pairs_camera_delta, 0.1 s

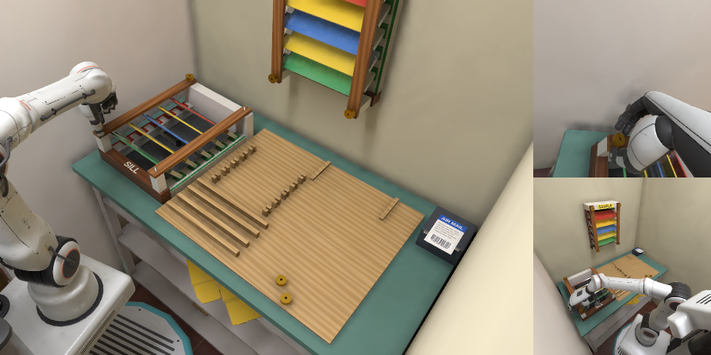R -529 -165 1380, -4 65 76, -39 -71 58, 37, tips 21 37 177, 33 95 178, 9 95 178, -14 57 94, -30 55 85. Base. Camera 1034, 2 -70 -72

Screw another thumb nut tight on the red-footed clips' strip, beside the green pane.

position x=+0 y=+0 z=+0 rotation rx=+0.0 ry=+0.0 rz=+0.1 grip=-6 thumb thumb_x=+0 thumb_y=+5 thumb_z=+0 index index_x=+0 index_y=-4 index_z=-1 middle middle_x=+0 middle_y=-3 middle_z=+0 ring ring_x=+0 ring_y=+0 ring_z=+0 little little_x=+0 little_y=+0 little_z=+1 | base forward=+0 left=+0 turn_left=+0.0
